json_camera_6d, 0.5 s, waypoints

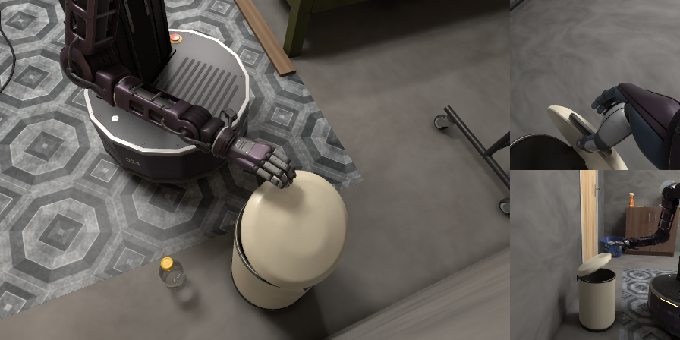R 52 11 741, 60 65 46, 63 -4 -78, 50, tips 13 7 104, 18 70 105, 3 70 105, -10 71 102, -23 72 92. Camera 1137, 8 -48 -87
{"arm": {"position": [0.052, 0.011, 0.741], "rotation": [0.489, -0.758, 0.432, 0.629, -0.038, -0.777], "gripper": 0.050, "thumb": [0.013, 0.007, 0.104], "index": [0.018, 0.070, 0.105], "middle": [0.003, 0.070, 0.105], "ring": [-0.010, 0.071, 0.102], "little": [-0.023, 0.072, 0.092]}}

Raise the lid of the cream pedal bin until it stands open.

{"arm": {"position": [0.115, 0.059, 0.635], "rotation": [0.567, -0.749, 0.345, 0.661, 0.163, -0.733], "gripper": 0.046, "thumb": [0.012, 0.011, 0.104], "index": [0.018, 0.070, 0.105], "middle": [0.003, 0.069, 0.105], "ring": [-0.010, 0.071, 0.102], "little": [-0.023, 0.072, 0.092]}}
